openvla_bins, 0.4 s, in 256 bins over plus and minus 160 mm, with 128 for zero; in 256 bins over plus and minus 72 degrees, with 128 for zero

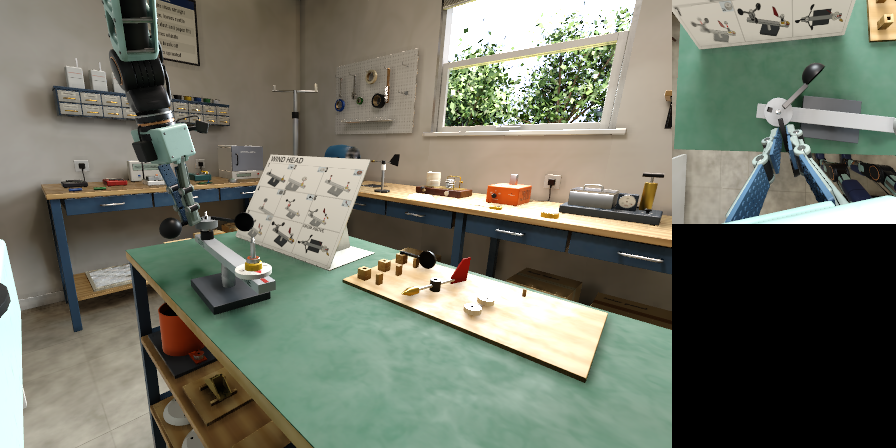R -312 -20 683, 12 89 43, 86 13 -50, 12. Base. Camera 294, 2 -97 -23

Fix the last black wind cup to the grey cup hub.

128 120 126 128 128 128 40 128 128 128
